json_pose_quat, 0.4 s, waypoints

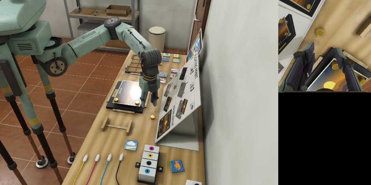R 681 -162 88, -1 0 -100, -95 -30 1, 44. Base. Camera 562 -920 757, 7 78 -62, 100 -9 1
{"arm": {"position": [0.681, -0.162, 0.088], "rotation": [0.001, 0.806, -0.592, -0.004], "gripper": 0.044}, "base": [0.000, 0.000, 0.000]}

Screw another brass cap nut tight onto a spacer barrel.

{"arm": {"position": [0.694, -0.175, 0.088], "rotation": [0.001, 0.959, -0.284, -0.002]}, "base": [-0.001, 0.000, 0.000]}
